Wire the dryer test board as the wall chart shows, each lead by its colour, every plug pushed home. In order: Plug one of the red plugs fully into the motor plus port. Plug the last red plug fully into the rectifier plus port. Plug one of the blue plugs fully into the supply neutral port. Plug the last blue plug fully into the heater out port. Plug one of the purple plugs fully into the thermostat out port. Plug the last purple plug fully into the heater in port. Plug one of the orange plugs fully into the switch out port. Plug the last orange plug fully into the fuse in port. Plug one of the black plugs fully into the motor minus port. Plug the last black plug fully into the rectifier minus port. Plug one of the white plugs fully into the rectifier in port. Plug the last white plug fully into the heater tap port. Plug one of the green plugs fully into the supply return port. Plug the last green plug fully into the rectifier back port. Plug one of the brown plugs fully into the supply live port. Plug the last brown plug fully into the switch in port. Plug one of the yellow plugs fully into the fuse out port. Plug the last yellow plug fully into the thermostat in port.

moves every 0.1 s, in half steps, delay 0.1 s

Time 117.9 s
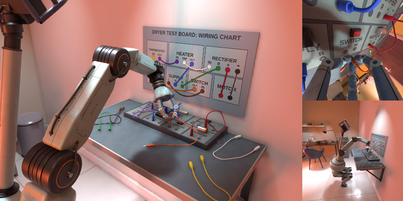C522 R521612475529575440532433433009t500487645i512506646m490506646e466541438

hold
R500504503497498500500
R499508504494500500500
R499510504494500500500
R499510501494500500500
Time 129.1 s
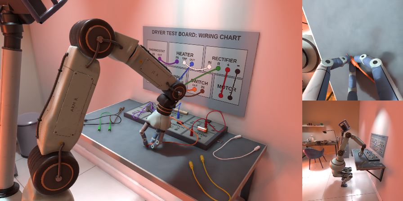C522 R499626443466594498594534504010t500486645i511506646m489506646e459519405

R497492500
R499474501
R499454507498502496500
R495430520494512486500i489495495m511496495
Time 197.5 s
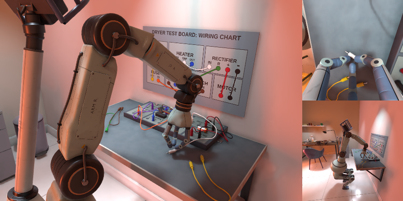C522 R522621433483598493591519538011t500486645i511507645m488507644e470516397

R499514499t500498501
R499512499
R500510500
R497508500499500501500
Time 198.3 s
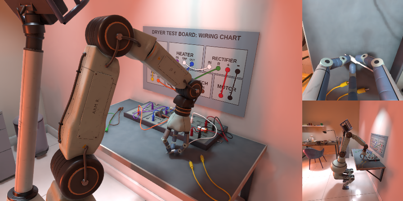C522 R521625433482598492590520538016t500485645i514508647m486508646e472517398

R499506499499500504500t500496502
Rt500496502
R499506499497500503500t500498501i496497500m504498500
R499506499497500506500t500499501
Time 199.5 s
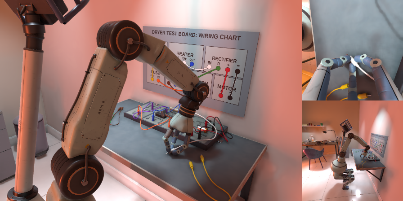C522 R521626432469594487587534536011t500486645i511507646m489506646e478520402

R497504497
R497500497t500506497i490494494m510495494
R499494499
R499478501
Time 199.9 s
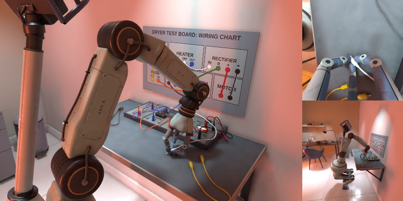C522 R521626432469594486587534536010t500486645i511506646m489506646e478520402

R500456506501498499500
R502430516507492496500i489495495m510497495
R502410527511486494500
R509398534518478490500
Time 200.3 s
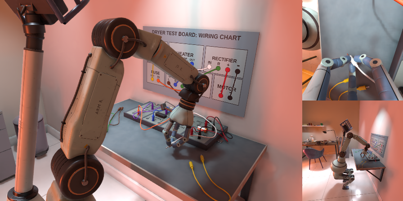C522 R521616434470595488586532539009t500487645i511506646m489505645e474518399

R518396533527470487500
R529396522528466485500
R540398510528466485500
R545408502527468487500
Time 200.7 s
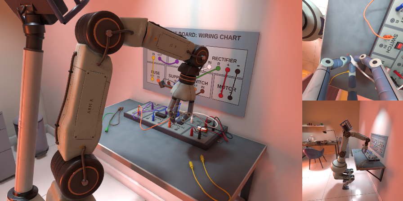C522 R525594440481598499578515561009t500487645i511506646m489505645e466514394

R544420500524472487500m511498495
R537438510521476487500
R528460526518480490500
R511492546517480491500i488495494
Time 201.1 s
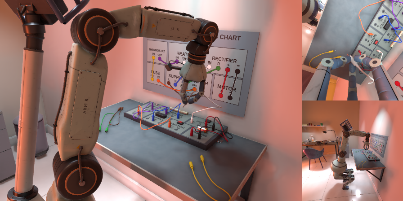C522 R534576442490598514563495577009t500487645i512506646m489506645e464514392

R497516561518478490500
R488532574522476488500
R481542584527472487500
R478550590528468485500
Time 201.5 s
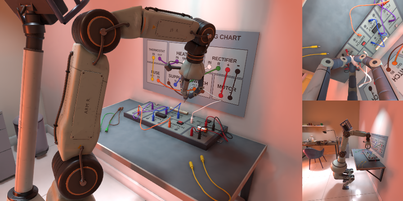C522 R535576453494597525551482584009t500487645i511506646m489506645e464514393

R477554594529468484500
R477554597529466484500
R479552598531466485500
R482550598531468485500m511498495
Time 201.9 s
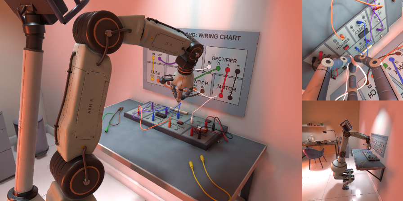C522 R530588476496589545523457587009t500487644i511506646m489506645e466515395

R486552597529468484500i487495493
R492564581525472485500i489494494m510495495
R499574559521476490500
R501568531514486494500
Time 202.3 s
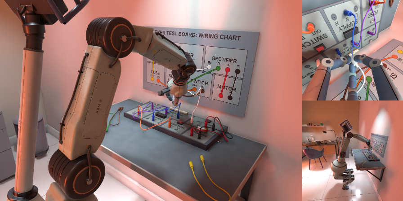C522 R527600497493579561497439579009t500488644i511506646m489506645e473518402

R500554511
R499534501503498500500
R500518500
R500508500
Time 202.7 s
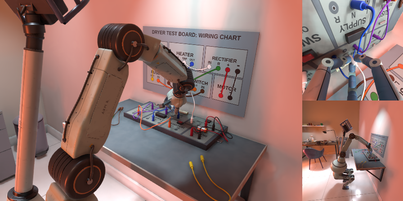C522 R527610501491575565490434575008t500488644i511505646m489505645e478522407

hold
hold
R499504499501500499500
R499508499
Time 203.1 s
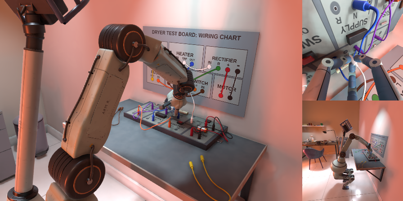C522 R527612501491575565490434574008t500488644i511505646m489505645e479522407

R500510500501500499500
R500510500501500499500
R502510504501500499500
R504508507
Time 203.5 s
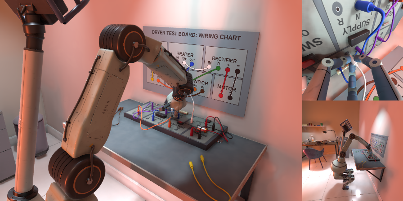C522 R527614501492574566489433574008t500488644i511505646m489505645e479522408

R503508506
R499508501
R497510500
R499512499
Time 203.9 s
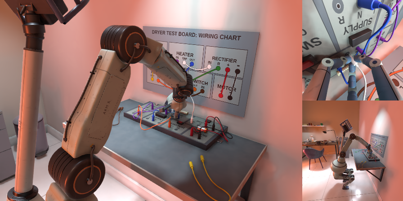C522 R527615502492574567489433573008t500488644i511506646m489505646e480523409

R500514500
R500514500
hold
hold
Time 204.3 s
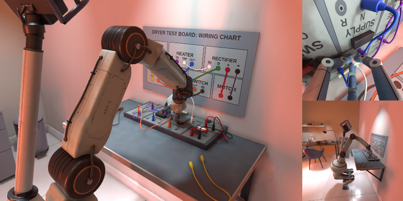C522 R527617502492574567489433573008t500488644i511506646m489506646e480523409

hold
R499504501t500503499i490495494m508496495
Rt500499501i496498497m503499498
R499504501494500500500t500494502i503502499m497502500
R499502501487500499500t500493502i505503500m495503501
R499498504479500496500t500493502i505503501m495503501
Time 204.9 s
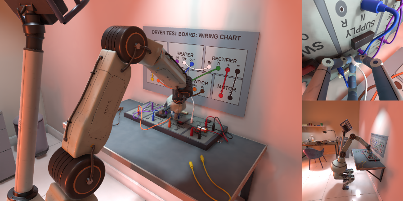C522 R527617502492575566489434574011t500488645i512507646m488506645e480523409

R499494504473498497500m496503501
R500492503467498497500i502501501m498501501
R502490504466500495500
R502490504466500495500m501500500
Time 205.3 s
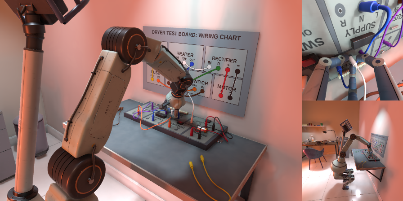C522 R527617502493587550486450585022t500481646i516510646m483510647e480524412

R502490504466500495500t500501500
R502488504466500495500
R500488506466500495500
R500488506466500495500
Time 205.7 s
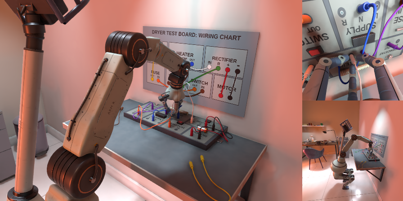C522 R527614502496596526485474595021t500481646i516510647m484510647e482528418

R502488504469500495500
R500490503476500496500
R499494501483500498500
R500496500
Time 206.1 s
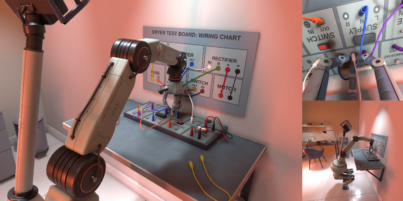C522 R527612503500600504485496599021t500482646i516510647m484509647e484535427

hold
R500500500500500500500
R500500500
Rt500505500i496497500m504497500
R499498501
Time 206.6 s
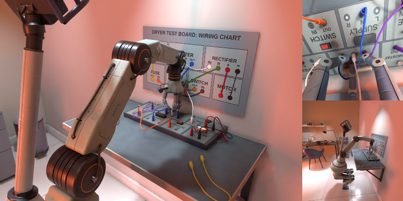C522 R527612502500600500485500599021t500482646i516510647m484509647e484536428

R500496503i495497500m504497500
Rt500505500i495497500m505497500
Rt500502499i496498498m504498498
Rt500512494i484491490m516491490
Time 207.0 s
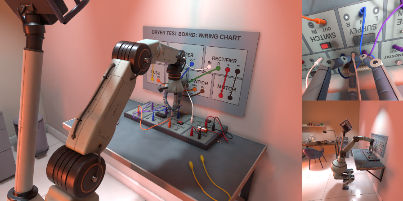C522 R527611503500600500485500599010t500487646i512507647m488506647e484536428

R500502500t500504498i493496497m507497497
R500506500t500505498i492496496m508496496
R499510499t500501500i495499498m505499498
R499516499
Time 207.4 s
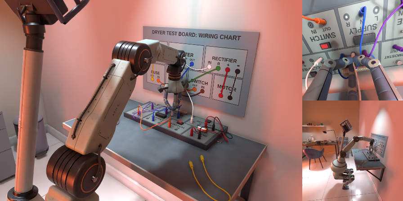C522 R527611503500600500485500599000t500493644i508503645m492503645e484536428

R500522500
R501524501
R500524500
R500526500t500502499i493498497m506498497
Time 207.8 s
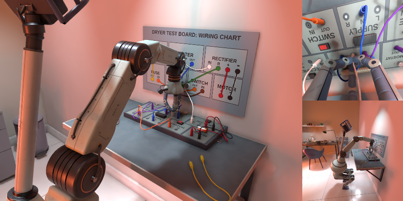C522 R527613503500600501485499599000t500493644i509503645m492503644e484536429

R500526500m507498498
R500526500t500503499i491497497m508498498
R500524500t500504499m508498498
R500512500t500500499i494499498m504500499
R500502500t500494501i501503500m497504501
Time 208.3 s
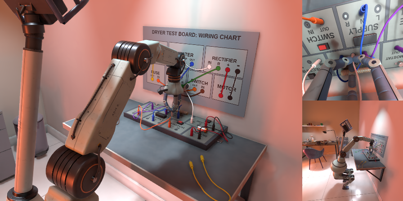C522 R527613503501600501485499599001t500492644i509503645m493502643e484536428

R500498500t500490502i506506502m492507503
R500496500t500490503i507507502m491507503
R500496500t500494501i507506501m492506502
R500496500i503502500
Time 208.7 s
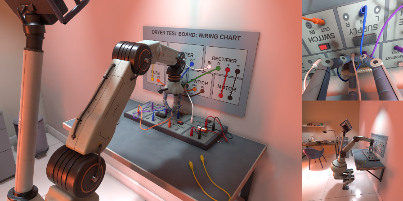C522 R527613503500600500485500599011t500485646i512506646m489506645e484536429

R500496500t500499500i501500500
hold
hold
hold
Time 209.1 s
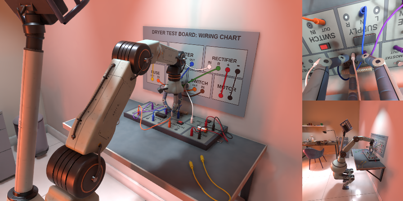C522 R527612503500600500485500599022t500481647i516509646m483510647e484536428

R500496500
R500488500m500499501
R501472496m501499501
R500456489
R488440466m501499500
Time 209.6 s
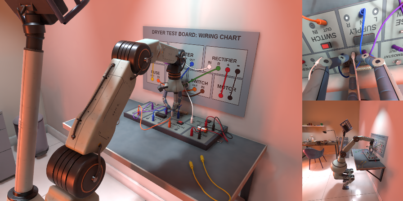C522 R527609502500600500485500599022t500481647i516509646m482510647e484536428

R473432444
R446448435497500500500m501500499
R418476439
R398494453493504499500
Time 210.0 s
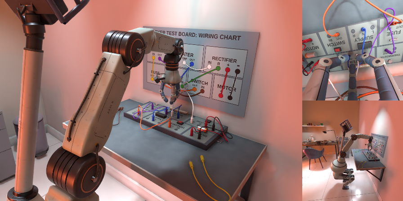C522 R523597494500600501485500599022t500481647i516509646m483509647e477526417

R386504464490506499500
R383512475489504500500
R383516481490504502500
R384518486490506502500
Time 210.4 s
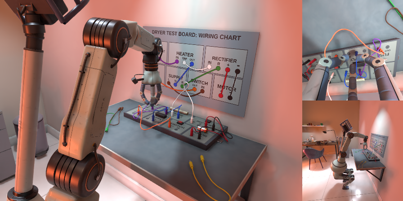C522 R497597483502600494488506599021t500481647i516509646m484509646e468518406

R382522488489506500500
R382526491489504500500
R384532492490504502500
R392538492490506502500
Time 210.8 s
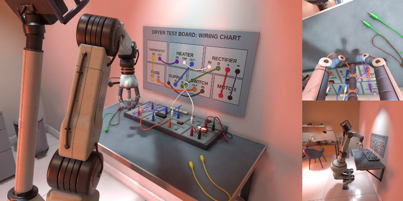C522 R471601480502599487491513599021t500481647i516509646m484509646e464517404

R401544491492506500500
R428544495
R456540497497500503500
R480528498
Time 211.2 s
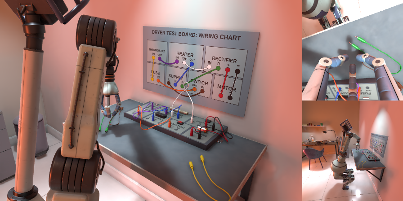C522 R451610478502598481495519598021t500481647i516509646m484509646e461518409

R493516499
hold
R500502500
hold
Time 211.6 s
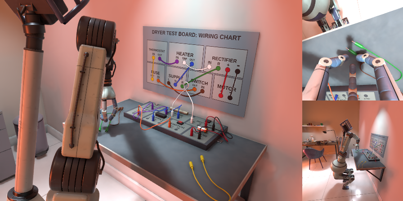C522 R448614477501598481494519598021t500481647i516509646m484509646e461519411

hold
R501506499500502500500t500501500m501499500
R501514496t500504498i495497498m505497498
R501526493500504500500t500501500i499500500m500499500
R503534491501508499500t500503498i496498498m504498498
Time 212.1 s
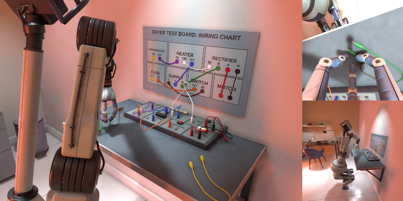C522 R449616477501598481495519598019t500482646i515509646m485509646e461519411

R503534491t500505498i494496497m506496497
R500530494500502500500t500501500i499499500m501500500
R500522497t500502500i497498499m503498499
R500514500t500497502i504503503m495503503
